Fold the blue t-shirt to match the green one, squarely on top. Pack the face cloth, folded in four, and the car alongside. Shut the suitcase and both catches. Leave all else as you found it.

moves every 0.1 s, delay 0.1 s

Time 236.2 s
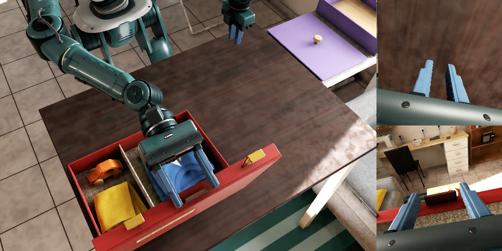C554 R512641318549524416413500450065e428631412 L546696485500600500552500415022e578630552

R500501499
hold
R500500500500500500493
hold
R500500500500500500493
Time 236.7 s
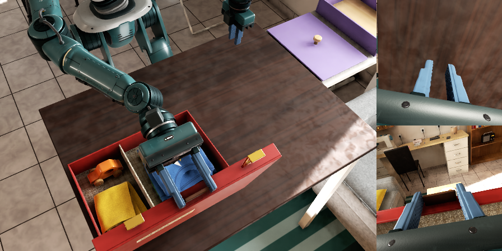C554 R512641317549524416413500450051e428632413 L546696485500600500552500415022e578630552

hold
R500500500500500500493
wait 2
R498499504
R495497508501500500500
R493496512e480496494
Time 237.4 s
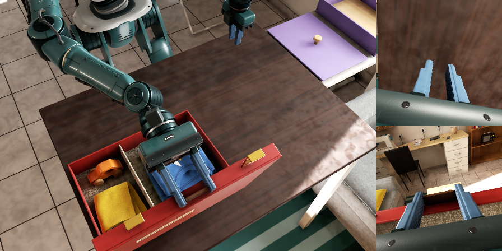C554 R512641318548524416413500450050e427632412 L546696485500600500552500415022e578630552

R493496514501499501500
R492497515502499502500
R492497516502500502500
R491497517502500502500
R490498518502499502500
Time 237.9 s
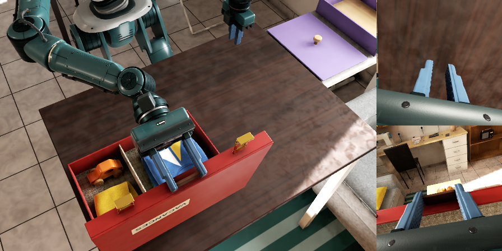C554 R508639325548526416413501451050e417630410 L546696485500600500552500415022e578629552

R490499519503499502500
R490499519503499502500
R490500520503499503500
R489501520503499503500e483495499
R489502521503499502500e481493500
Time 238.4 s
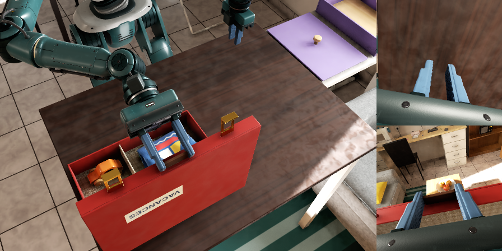C554 R502638335547531418413501450050e407629409 L546696485500600500552500415022e578629552

R489502521503499502500e483497500
R489503521503500503500e484497501
R489504521504500503500e485498501
R490505521503499503500e486499501
R490505519503499503500
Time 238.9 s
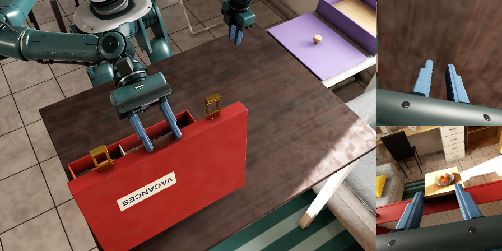C554 R496639346546537419413501451050e398628409 L546696485500600500552500415022e578630552

R491506519503499503500
R492506518503499503500
R492507517503499503500
R493507516503500503500
R494507514503500503500
